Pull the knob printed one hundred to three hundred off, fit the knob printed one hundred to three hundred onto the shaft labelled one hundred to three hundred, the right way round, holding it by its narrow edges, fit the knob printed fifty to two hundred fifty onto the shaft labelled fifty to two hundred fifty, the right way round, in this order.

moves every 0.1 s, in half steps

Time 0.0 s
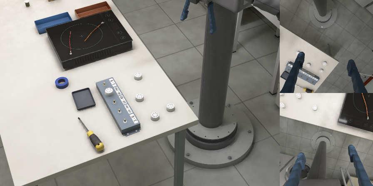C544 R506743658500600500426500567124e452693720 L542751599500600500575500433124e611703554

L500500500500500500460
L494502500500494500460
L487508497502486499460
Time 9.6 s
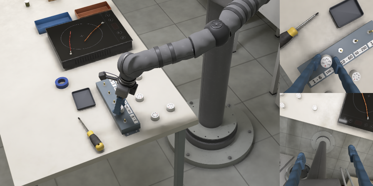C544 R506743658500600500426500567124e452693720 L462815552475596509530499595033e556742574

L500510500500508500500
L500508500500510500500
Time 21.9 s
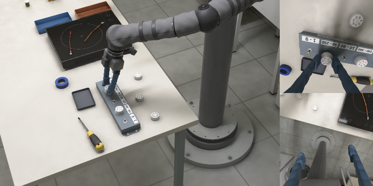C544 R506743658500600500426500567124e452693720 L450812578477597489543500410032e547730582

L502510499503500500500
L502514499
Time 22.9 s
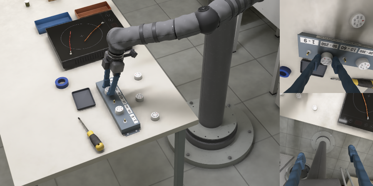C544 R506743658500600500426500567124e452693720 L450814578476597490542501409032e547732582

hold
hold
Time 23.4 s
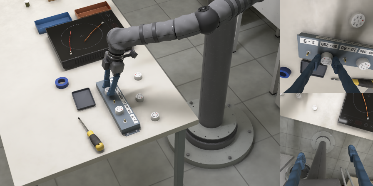C544 R506743658500600500426500567124e452693720 L450815578476597490542501409032e547732582

L500528500
L500532500500496500500
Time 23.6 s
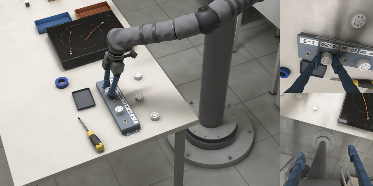C544 R506743658500600500426500567124e452693720 L450815578476597490543501410032e547733582

L500532500
L500526500
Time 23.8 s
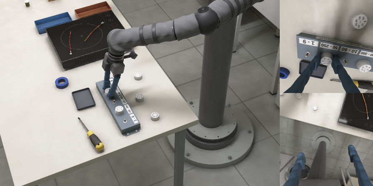C544 R506743658500600500426500567124e452693720 L450816578476597489543501410032e546733582

L500516500
L500508500
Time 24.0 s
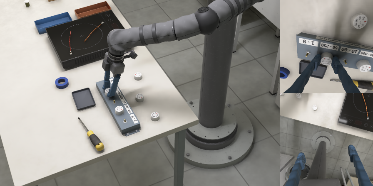C544 R506743658500600500426500567124e452693720 L450816578476597489544501410032e546733582

L500502500
L500500500
L500498500
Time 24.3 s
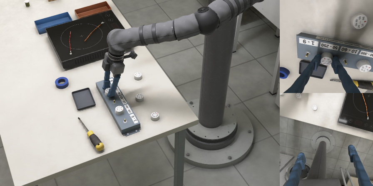C544 R506743658500600500426500567124e452693720 L450816578476597489544501410032e546733582

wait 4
L500498500500500500520
hold
hold
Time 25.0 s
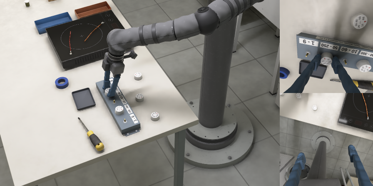C544 R506743658500600500426500567124e452693720 L450816578476597489544501410032e546733582

hold
hold
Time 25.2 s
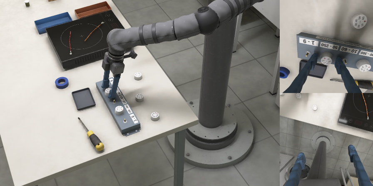C544 R506743658500600500426500567124e452693720 L450816578476597489544501410052e546733582

hold
L500494500
L500482500
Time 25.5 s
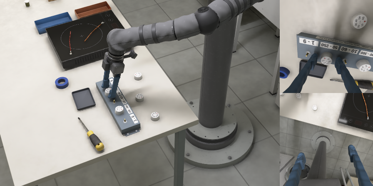C544 R506743658500600500426500567124e452693720 L450816578476597489544501410052e546733582

L501458502
L504428502
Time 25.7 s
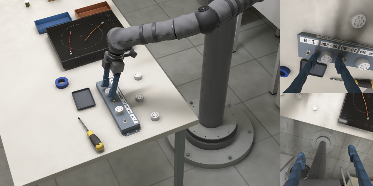C544 R506743658500600500426500567124e452693720 L450814578476597489544501410052e547731582

L521406509
L548396517
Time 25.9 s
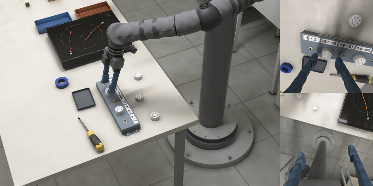C544 R506743658500600500426500567124e452693720 L451807578476597489544501410052e548727581

L578400531
L600410539
